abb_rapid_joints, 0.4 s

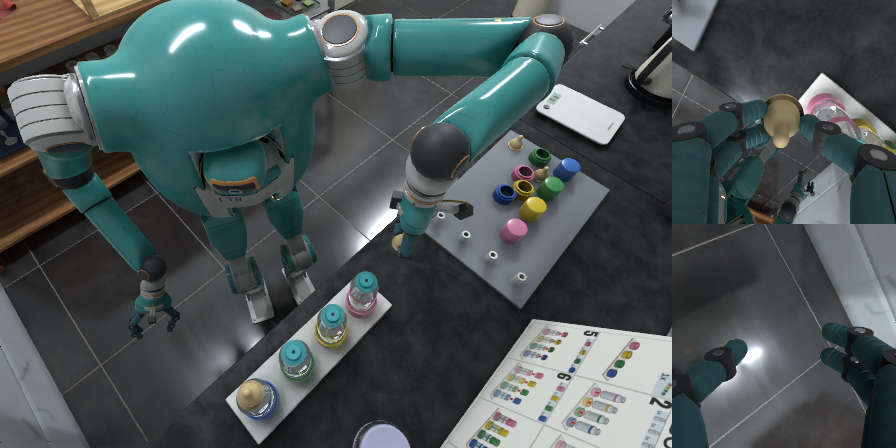R joints -18 24 -21 92 149 45 -36, 148 -386 465, 35 -37 -86, -15 -93 34, 61, tips 0 -39 145, 12 39 146, -12 39 146. L joints 97 81 -66 129 -79 89 35, 379 219 970, 1 0 -100, 81 -59 1, 24, tips 0 20 145, 12 -21 146, -12 -20 146. Torso joints 439. Base. Camera 598 -35 1536, -46 23 -86, 41 91 3
T_ROB_R: MoveAbsJ [-18.1,24.2,-21.0,92.1,148.7,44.7,-36.4], vmax, fine, tool0;
T_ROB_R: g_MoveTo 61.1;
T_ROB_R: Set_thumb [0.0,-39.5,145.5];
T_ROB_R: Set_index [11.5,38.7,146.1];
T_ROB_R: Set_middle [-11.5,38.7,146.1];
T_ROB_L: MoveAbsJ [97.4,81.2,-65.9,129.3,-78.7,88.6,35.1], vmax, fine, tool0;
T_ROB_L: g_MoveTo 23.9;
T_ROB_L: Set_thumb [0.0,20.4,145.0];
T_ROB_L: Set_index [11.5,-21.2,145.9];
T_ROB_L: Set_middle [-11.5,-20.0,146.2];
Set_torso [439.2];
Set_base [0.0,0.0,0.0];

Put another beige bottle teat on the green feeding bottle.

T_ROB_R: MoveAbsJ [-18.1,24.3,-21.0,92.1,148.7,44.6,-36.4], vmax, fine, tool0;
T_ROB_R: g_MoveTo 60.9;
T_ROB_R: Set_thumb [0.0,-39.3,145.1];
T_ROB_R: Set_index [11.5,39.0,146.1];
T_ROB_R: Set_middle [-11.5,39.0,146.1];
T_ROB_L: MoveAbsJ [104.6,57.3,-68.2,114.2,-81.2,92.2,44.4], vmax, fine, tool0;
T_ROB_L: g_MoveTo 9.2;
T_ROB_L: Set_thumb [0.0,17.2,144.0];
T_ROB_L: Set_index [11.5,-19.1,145.5];
T_ROB_L: Set_middle [-11.5,-17.7,146.0];
